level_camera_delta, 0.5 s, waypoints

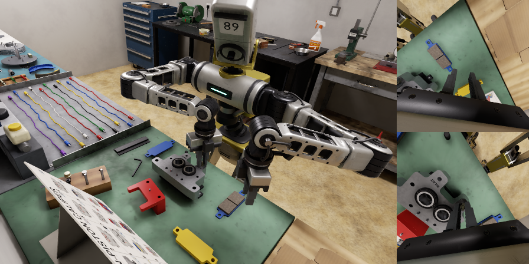R 47 580 674, 0 100 0, 93 0 37, 11. L 167 517 471, 0 100 0, 3 0 -100, 28. Base. Camera 664, 3 56 83, 100 -6 0

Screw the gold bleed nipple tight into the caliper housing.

R500500500500545500496 L500500500500500500500 B500500500
